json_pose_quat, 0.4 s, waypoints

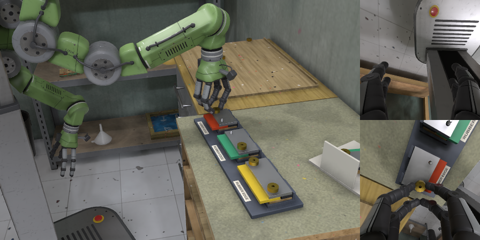R 429 -338 924, 0 0 -100, -99 -13 0, 18, tips 19 -16 146, 18 18 146, -18 6 143, -18 -7 143. L 59 189 552, -42 0 -91, 0 -100 0, 126, tips 18 74 147, 18 -74 147, -18 -74 147, -18 74 147. Base. Camera -165 -1153 1465, 44 74 -50, 85 -53 -5
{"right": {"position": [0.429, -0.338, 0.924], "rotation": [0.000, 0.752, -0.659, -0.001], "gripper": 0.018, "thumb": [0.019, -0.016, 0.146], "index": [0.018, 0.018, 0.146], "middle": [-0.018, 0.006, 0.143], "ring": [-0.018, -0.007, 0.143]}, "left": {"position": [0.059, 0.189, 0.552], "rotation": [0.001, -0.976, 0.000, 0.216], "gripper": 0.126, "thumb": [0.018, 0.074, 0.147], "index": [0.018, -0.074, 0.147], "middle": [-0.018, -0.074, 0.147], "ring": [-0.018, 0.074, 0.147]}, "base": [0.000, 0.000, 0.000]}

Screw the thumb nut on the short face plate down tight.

{"right": {"position": [0.442, -0.342, 0.923], "rotation": [0.001, 0.398, -0.917, -0.001], "gripper": 0.003, "thumb": [0.019, -0.007, 0.143], "index": [0.018, 0.004, 0.141], "middle": [-0.018, 0.002, 0.141], "ring": [-0.018, -0.003, 0.141]}, "left": {"rotation": [0.000, -0.976, 0.000, 0.216]}}
